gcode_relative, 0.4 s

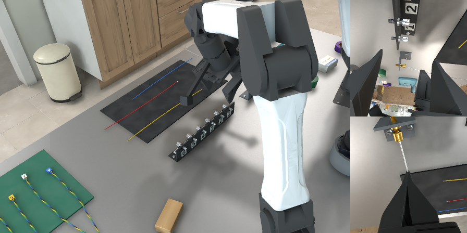R 369 -120 55, 15 0 -99, 13 99 2, 0. L 350 21 87, -12 -45 -88, 96 -28 1, 75. Camera 42 630 620, 45 -59 -67, -83 -56 -6

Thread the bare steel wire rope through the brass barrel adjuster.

T1 G91 G1 X-15.9 Y0.8 Z-9.4 A1.1 B8.5 C-2.1 S0.0
